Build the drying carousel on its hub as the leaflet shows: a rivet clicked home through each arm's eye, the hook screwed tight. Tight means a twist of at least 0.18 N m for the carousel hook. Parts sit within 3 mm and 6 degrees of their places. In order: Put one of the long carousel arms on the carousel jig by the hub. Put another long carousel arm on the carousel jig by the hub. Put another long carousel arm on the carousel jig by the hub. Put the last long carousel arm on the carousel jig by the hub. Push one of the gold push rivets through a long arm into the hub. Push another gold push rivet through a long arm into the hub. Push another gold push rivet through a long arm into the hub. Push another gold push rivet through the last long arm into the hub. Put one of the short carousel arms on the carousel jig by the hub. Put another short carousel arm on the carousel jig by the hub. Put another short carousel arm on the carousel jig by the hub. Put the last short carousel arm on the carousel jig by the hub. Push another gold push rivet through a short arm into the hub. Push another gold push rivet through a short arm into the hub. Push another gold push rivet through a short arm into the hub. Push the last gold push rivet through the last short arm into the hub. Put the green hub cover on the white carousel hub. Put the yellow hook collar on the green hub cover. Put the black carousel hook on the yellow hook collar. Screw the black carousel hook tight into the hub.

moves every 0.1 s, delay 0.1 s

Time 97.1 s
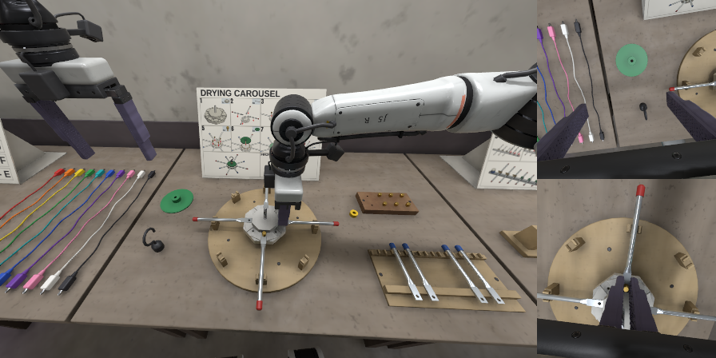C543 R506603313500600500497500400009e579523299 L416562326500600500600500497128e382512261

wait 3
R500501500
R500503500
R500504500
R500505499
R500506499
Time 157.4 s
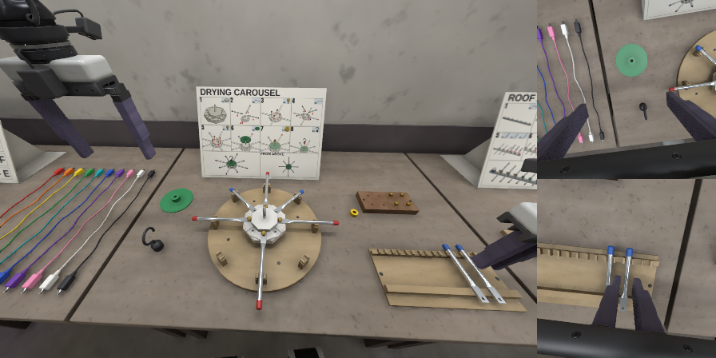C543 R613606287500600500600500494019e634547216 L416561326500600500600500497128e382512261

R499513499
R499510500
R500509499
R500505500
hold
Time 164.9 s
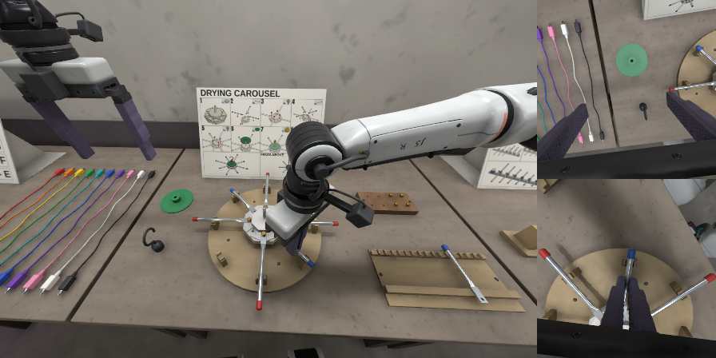C543 R511605296500600500427500431007e585525297 L416562326500600500600500497128e382512261

R499502500
hold
R501501499
hold
hold
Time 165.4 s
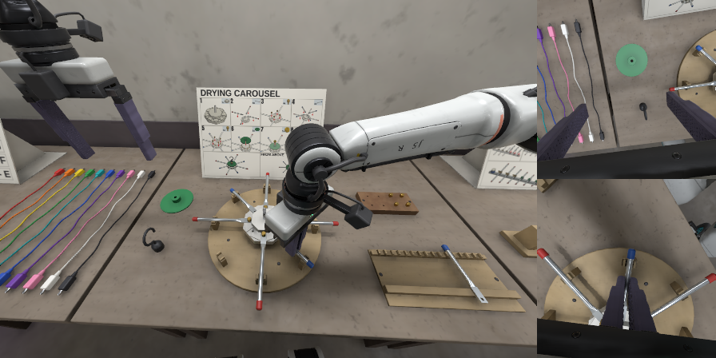C543 R511606296500600500427500431007e585525297 L416562326500600500600500497128e382512261

hold
R499500501
hold
R500500501
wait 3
R500500500500501500514
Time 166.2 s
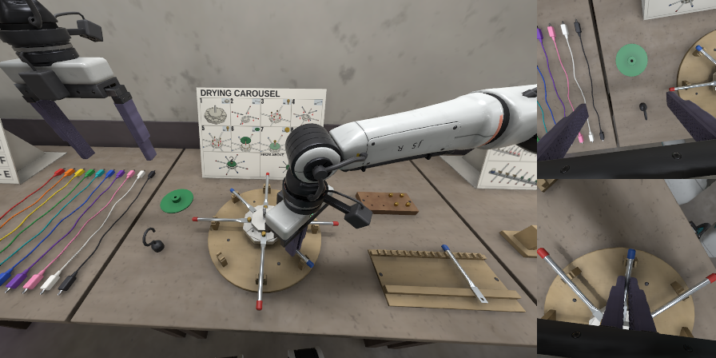C543 R511606296500600500427500431007e585525298 L416562326500600500600500497128e382512261

R500500500500500500512
hold
hold
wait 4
R500497499
R500493499
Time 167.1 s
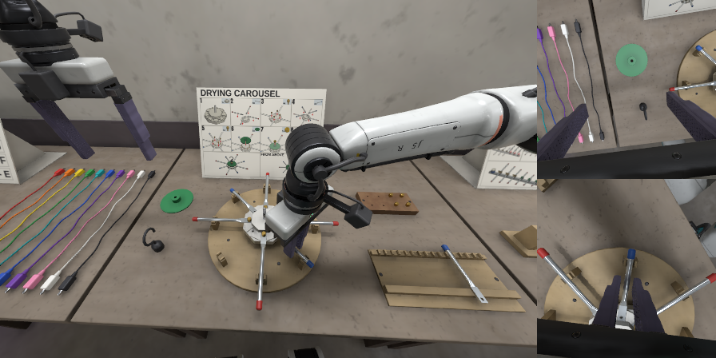C543 R511606296500600500427500431019e585525298 L416562326500600500600500497128e382512261

R501489499
R502487499
R503487498500498500500
R505487496500495500500
R509490496500490500500
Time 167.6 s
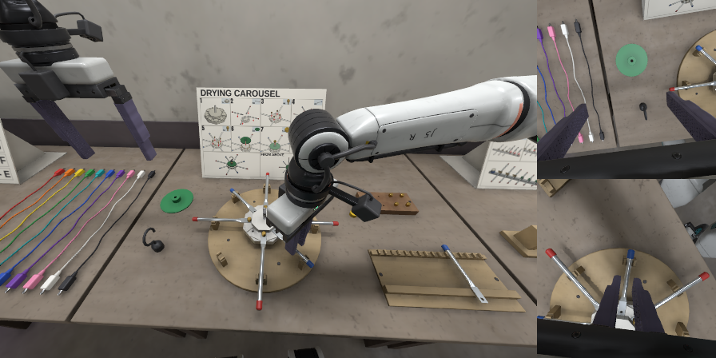C543 R512601295500600500428500430019e586523296 L416562326500600500600500497128e382512261

R513492496500485500500
R518495496500483500500e518499491
R521497497500482500500e521500489
R523499498500482500500
R524501499500482500500
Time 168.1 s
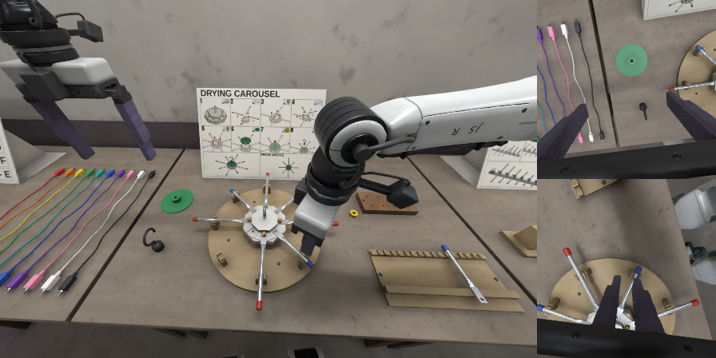C543 R520597293500600501449500414019e595522292 L416562326500600500600500497128e382512261

R526502499499482499500
R528502499499483499500
R529501498500483500500
R531501497500482500500
R531501497500482499500
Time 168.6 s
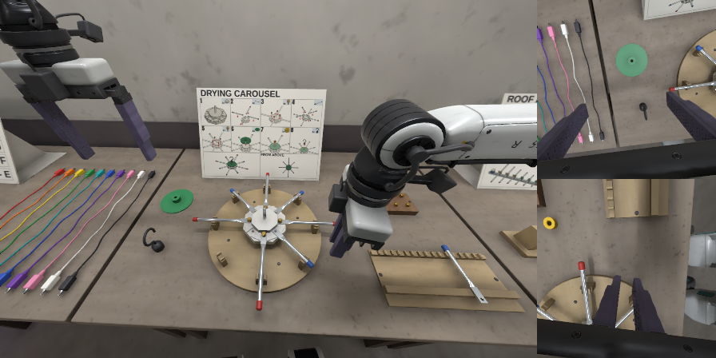C543 R534598293499600500481500402019e609527283 L416562326500600500600500497128e382512261

R531501498500482499500
R531500497500482500500
R532500496500482500500
R532501496500482499500
R532502497500482499500
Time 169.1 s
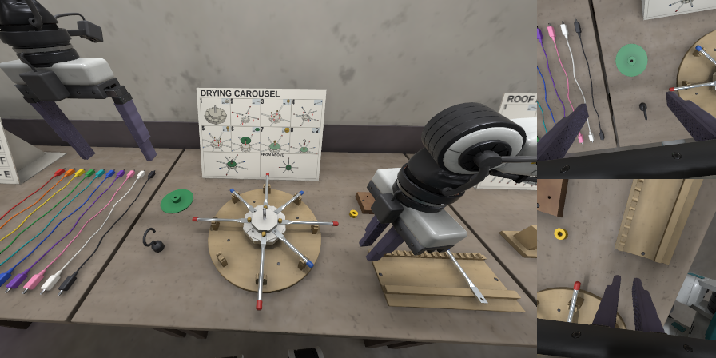C543 R552598291499600500515500401019e624533267 L416562326500600500600500497128e382512261

R533503497500482499500
R534503497500483499500
R534502497500483499500
R534501498500482500500
R534501499500482500500
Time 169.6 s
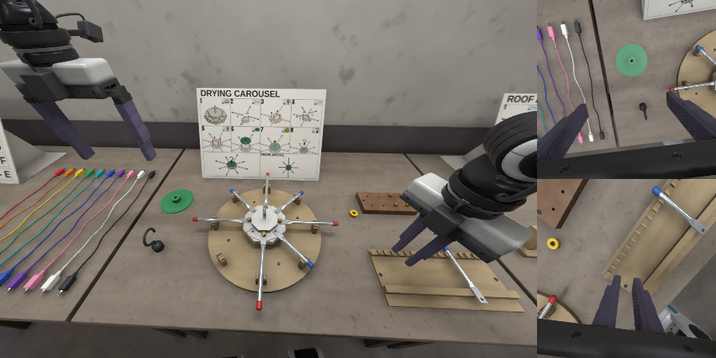C543 R568599289500600500544501410019e632539247 L416562326500600500600500497128e382512261

R533501500500482499500
R532501499500482499500
R531501498500482499500e502509477
R529500498500482499500e501509480
R527500499500482499500e500508483 Le500501500
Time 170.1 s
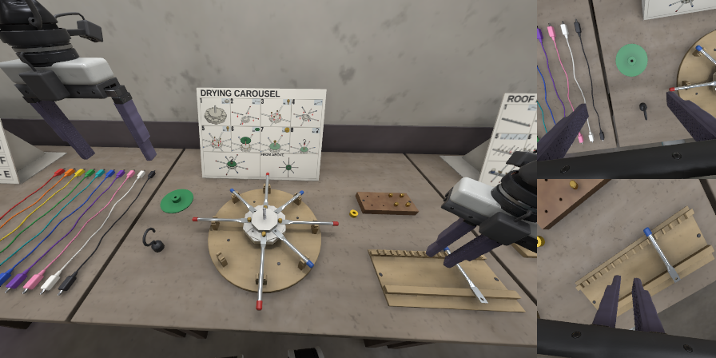C543 R587599289499600500574501433019e635543231 L416562326500600500600500497128e382512261

R526500498500482499500
R524501498500482499500
R522505497499482499500
R519508497500482500500
R513512498500482500500
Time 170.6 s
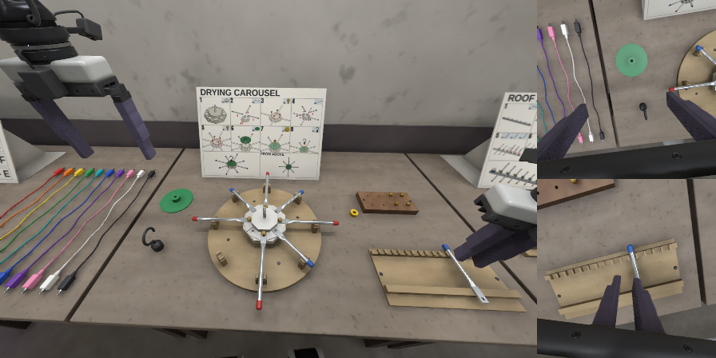C543 R600599288500600500591500458019e635546222 L416561326500600500600500497128e382512261

R507515500500482499500
R503516501500482499500
R501516501500484500500
R500514500500490500500e500503498
R499512499
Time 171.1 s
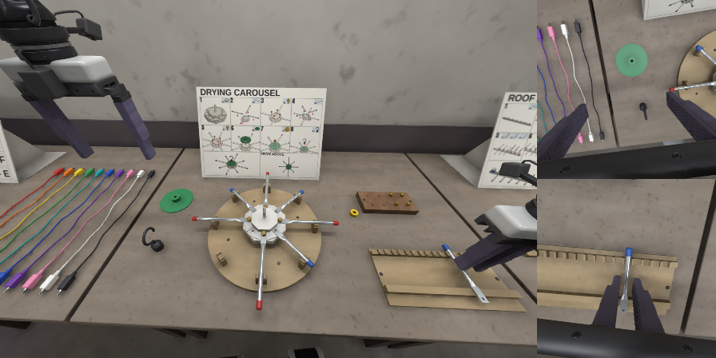C543 R605608287500600499600500494019e635546219 L416561326500600500600500497128e382512261

R499510500
R500508500
hold
R500501500
hold
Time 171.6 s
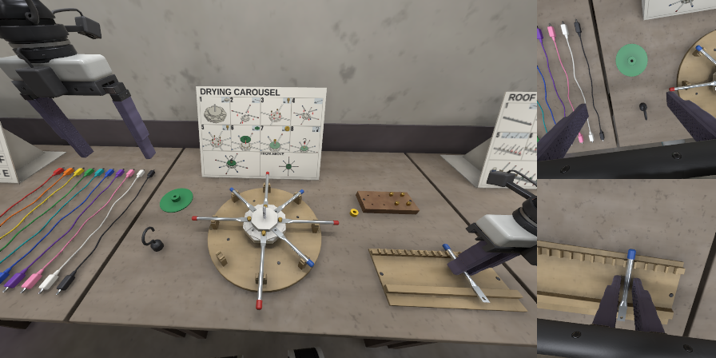C543 R605612287500600499600500497019e635546218 L416561326500600500600500497128e382512261

hold
R500500500500500500481
hold
hold
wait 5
R500495500
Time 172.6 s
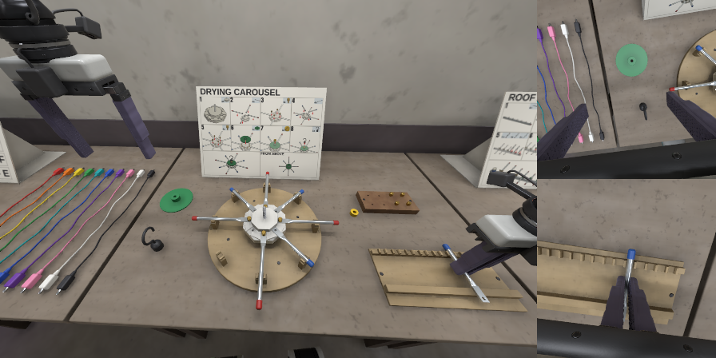C543 R605612287500600499600500497007e635546218 L416561326500600500600500497128e382512261

R501490500
R501487500
R500487499500501500500
R499486499500504500500
R499484500500508500500
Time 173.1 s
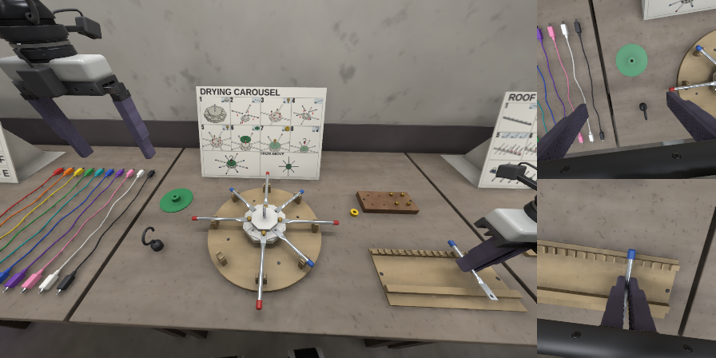C543 R605607287500600500600500496007e635546218 L416561326500600500600500497128e382512261

R497484500500513500500
R494486501500516500500
R490487500500518500500
R487489500500518500500
R485493500500518500500
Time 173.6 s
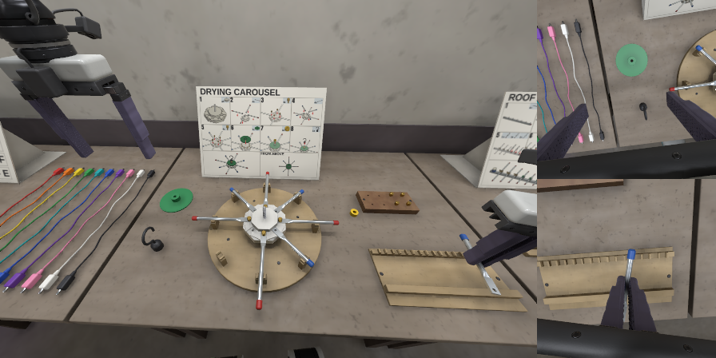C543 R602599287500600500596500471007e635545220 L416561326500600500600500497128e382512261

R482497500500518501500
R480499499500518501500
R479500499500518500500
R478501499499518500500
R477501499500518501500
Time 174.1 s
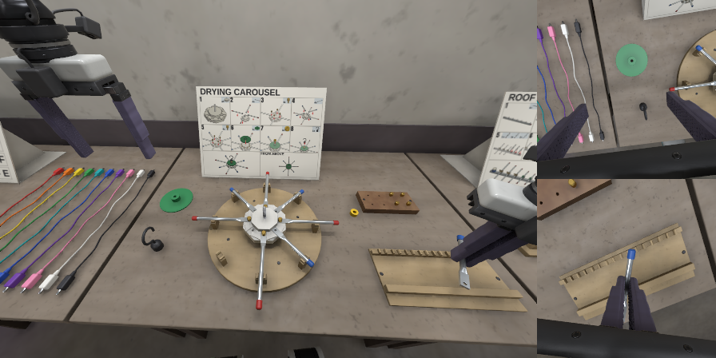C543 R594597287500600500582500443007e635544226 L416561326500600500600500497128e382512262

R477499499500517501500
R476498499500518500500
R474498499500518500500
R473499498500518501500
R473500498500518501500e496490522
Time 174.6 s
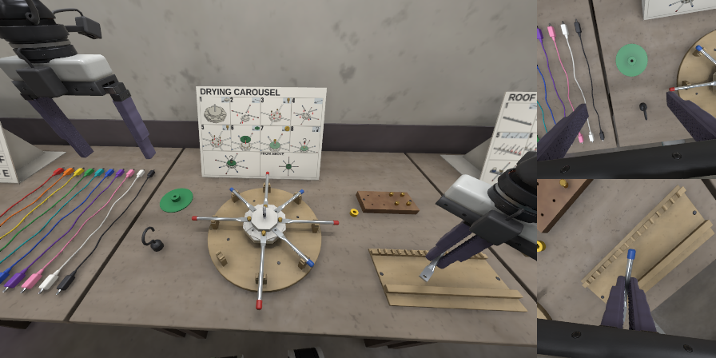C543 R579597286501600500556500417007e635541237 L416561326500600500600500497128e382512261

R473501500500518501500e494489524
R474501501500518501500e492490526
R475501500500518500500e492491526
R475500501500518500500
R474499501500518501500
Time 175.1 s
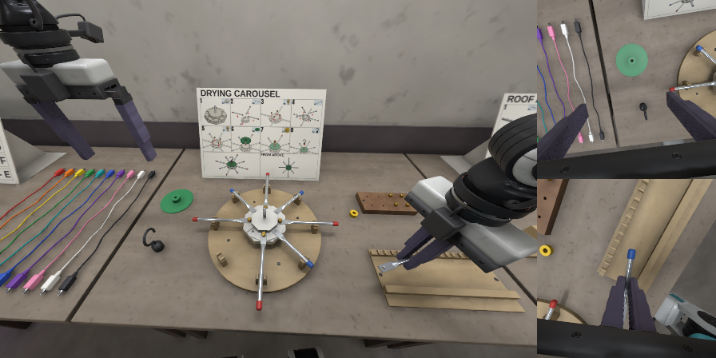C543 R565598286500600500525500403007e631537251 L416562326500600500600500497128e382512261

R473499500500518501500
R472500498500518500500
R470500498500518500500
R470500498500518501500
R471499498500518501500
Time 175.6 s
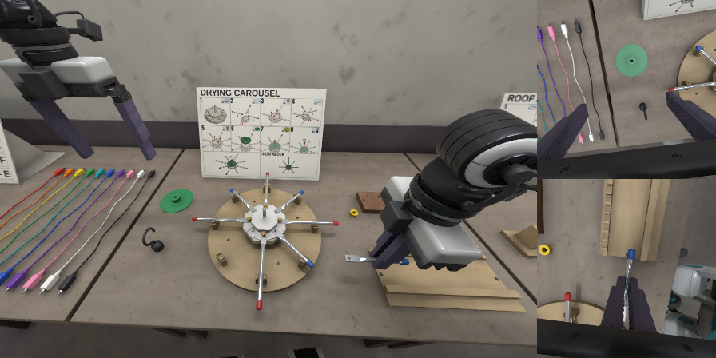C543 R550597285501600500491500400007e623531268 L416562326500600500600500497128e382512261

R471498499500518501500e477487526
R471498500500518500500
R474499500501517500500
R484500499501511501500
R495500500500504501500
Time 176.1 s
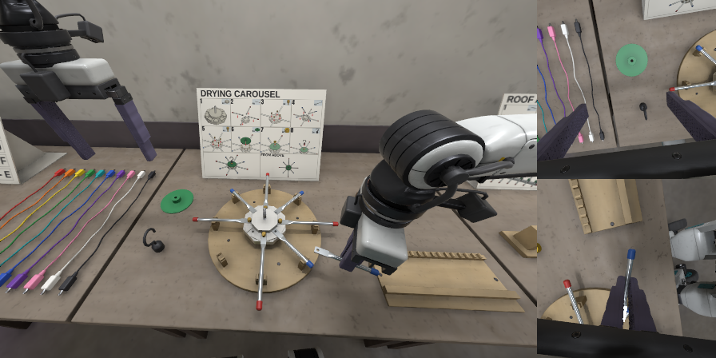C543 R535597285501600500459500409007e609526283 L416562326500600500600500497128e382512261

hold
hold
R488500500500507500500
R477500500500515500500
R472500500500518500500
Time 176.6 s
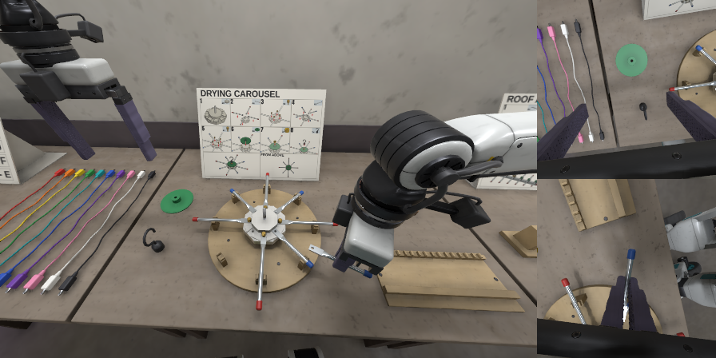C543 R531597285500600500452500413007e606525285 L416562326500600500600500497128e382512262

R471499500500518500500
R472500500500518501500e470490514
R472501500501518501500
R474501499501518501500
R476500499500518500500
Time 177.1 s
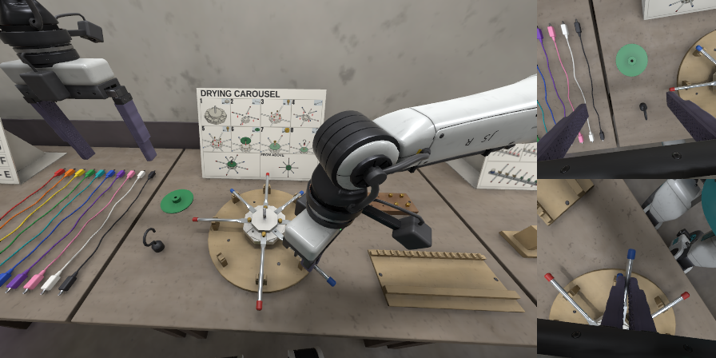C543 R518598285500600500427500432007e590520294 L416562326500600500600500497128e382512261

R476499499500518500500
R476499499500518501500
R477500500500518501500
R478500502500518500500
R478500503500517500500
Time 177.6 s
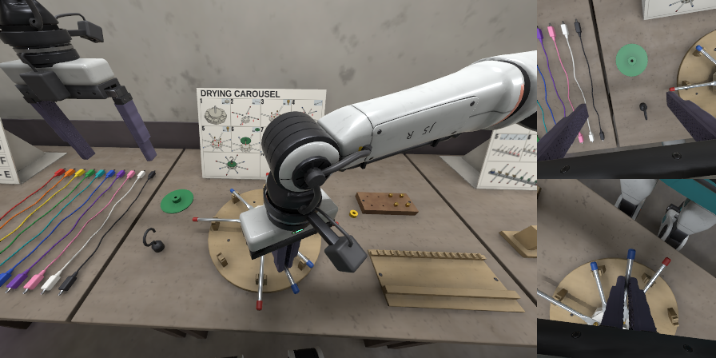C543 R503597284500600500407500464007e576517298 L416562326500600500600500497128e382512261

R478500503500517501500
R477500503500518501500
R477500503500518500500
R478500504500518500500e477493499
R480500506501518500500e481494498
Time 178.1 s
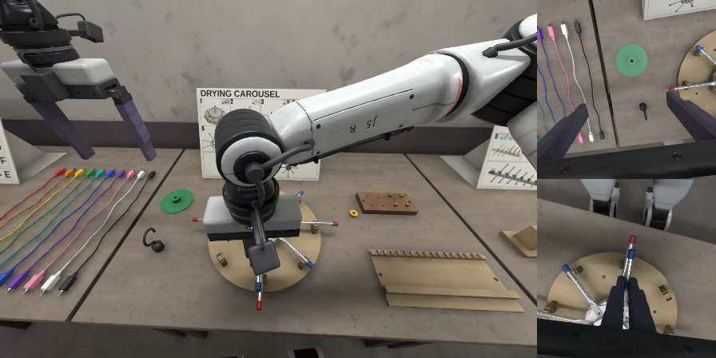C543 R491598285500600500400500497007e563516300 L416562326500600500600500497128e382512261

R482500507501518501500e484497498
R485501508500517501500
R487501511500517500500
R488502512500518500500
R491501512500518500500
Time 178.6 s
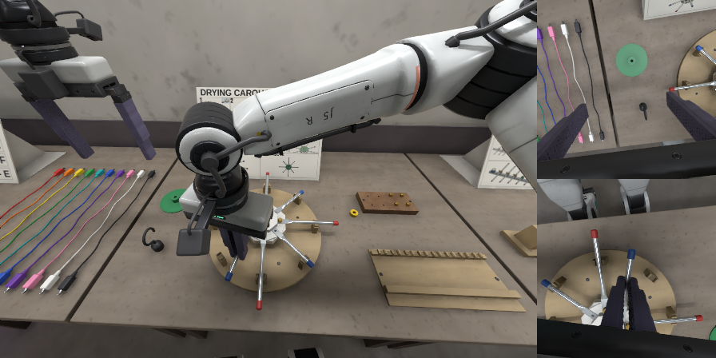C543 R482597289500600500405500531007e554514299 L416561326500600500600500497128e382512261

R493501512500518500500
R493503512501518501500
R493505511501517501500
R495507508500517500500
R497509504500517500500
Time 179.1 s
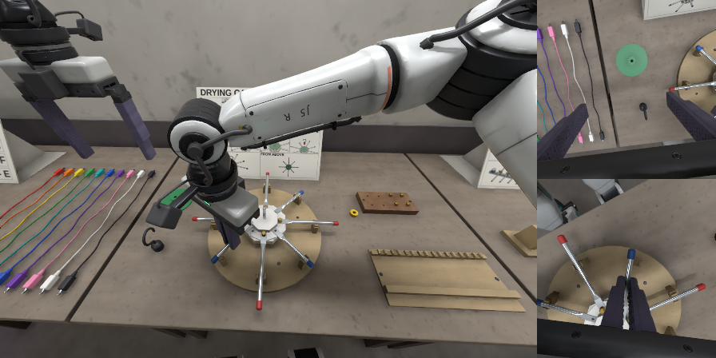C543 R477599296500600500421500561007e550514299 L416561326500600500600500497128e382512261

R498509500500510500500
R499507499500503500500
R500505499
R500503499
hold
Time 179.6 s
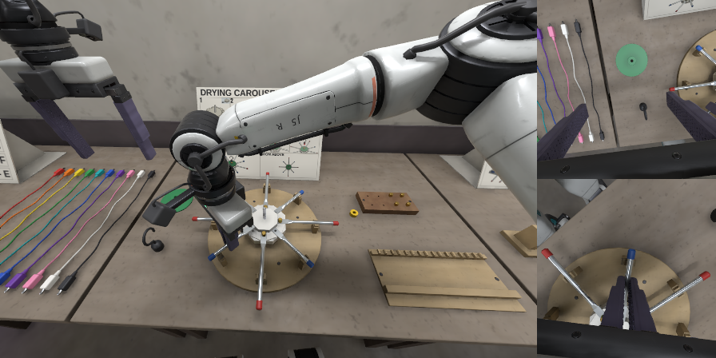C543 R476603296500600500432500573007e548515299 L416562326500600500600500497128e382512261

hold
hold
R501501500
R502502501
R502502501
R501503501
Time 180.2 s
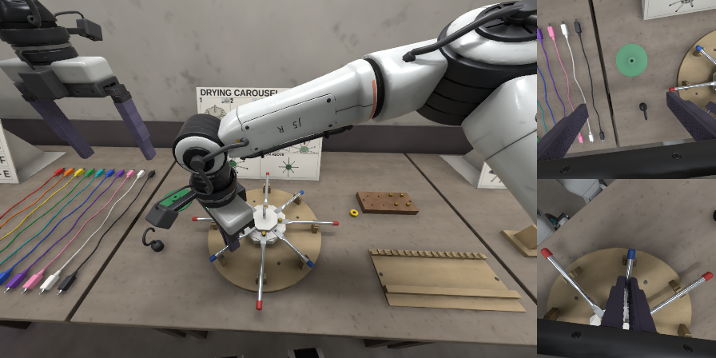C543 R476604296500600500431500573007e548515299 L416562326500600500600500497128e382512261

R500503500
R500502500
hold
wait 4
R500501500
R500502500
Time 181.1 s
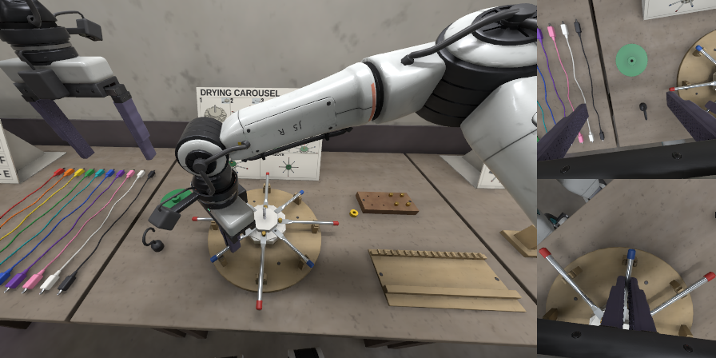C543 R477605296500600500431500573007e549516299 L416562326500600500600500497128e382512261

R500503499
R500503500
R501502500
R501502501
hold
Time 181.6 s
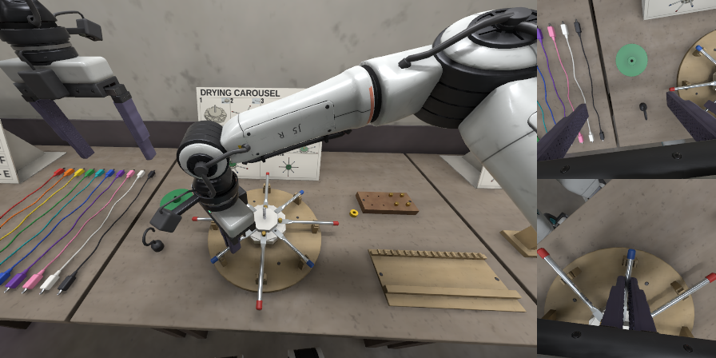C543 R477606296500600500431500573007e548516299 L416562326500600500600500497128e382512261

hold
R500500500
hold
hold
R500500500500500500514
R500500500500500500512
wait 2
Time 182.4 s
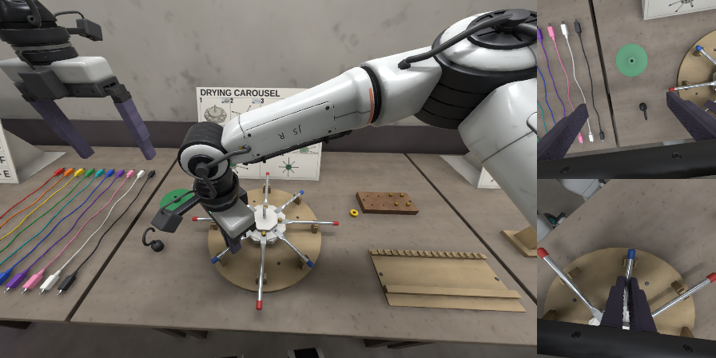C543 R477606296500600500431500573018e548517299 L416562326500600500600500497128e382512261

hold
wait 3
R499497499
R499493499
R499489499
R499485499
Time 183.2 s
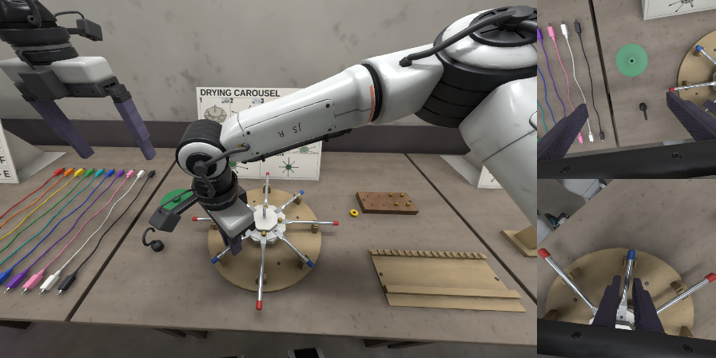C543 R477605296500600500431500573019e548516299 L416562326500600500600500497128e382512261

R497482498
R498480497
R508484497500499500500
R521489497500497500500
R529495498500495500500
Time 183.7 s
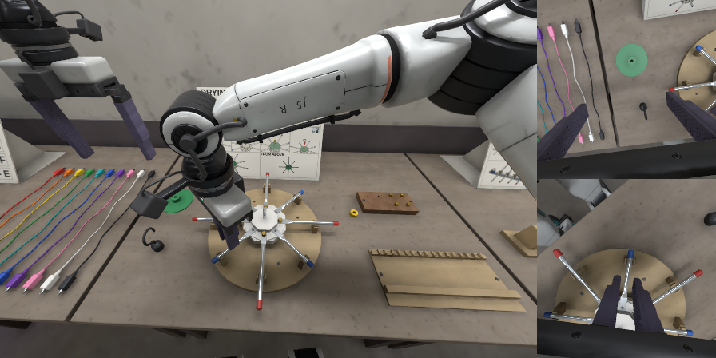C543 R477596295500600500431500572019e551511298 L416562326500600500600500497128e382512261

R532499499500494500500
R535500500500493499500
R536499501499493499500
R538499505499493499500
R540500510500493500500
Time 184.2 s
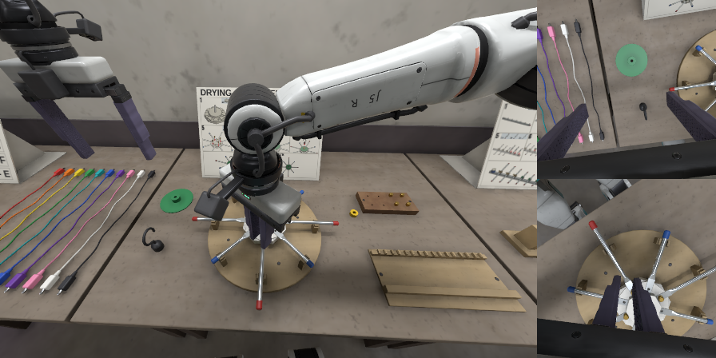C543 R493594295500600501424499565019e568511297 L416562326500600500600500497128e382512261

R542501514500493500500
R543501517500493499500
R544501518500493499500
R545501518500493499500e537507483
R544502518500493499500e535507482
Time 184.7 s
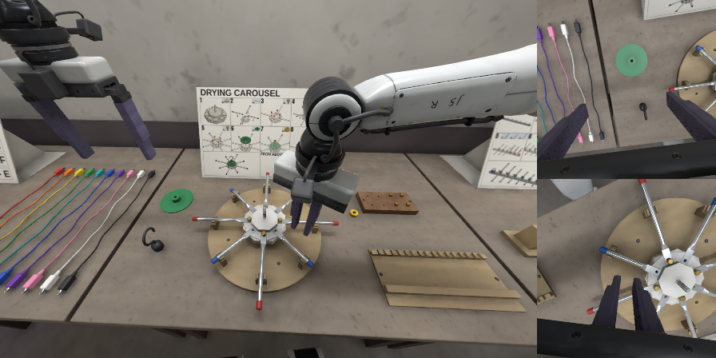C543 R518594303500600500415499553019e591515291 L416562326500600500600500497128e382512261

R544502519500493499500e533510481
R545502518500493499500e531511480
R546500517500493500500e530511478
R547500516500493500500e527511478
R546502516500493499500e523511479
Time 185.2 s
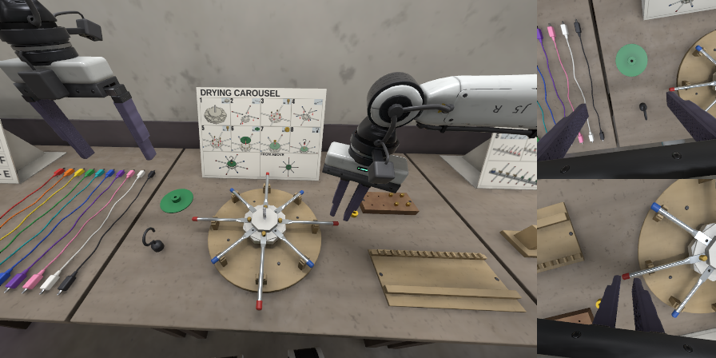C543 R543595313499600500409500541019e610521280 L416562326500600500600500497128e382512261

R545503516500493499500e519510480
R544502516501493499500
R543501513501493499500
R541500512500493499500
R539501513500493499500
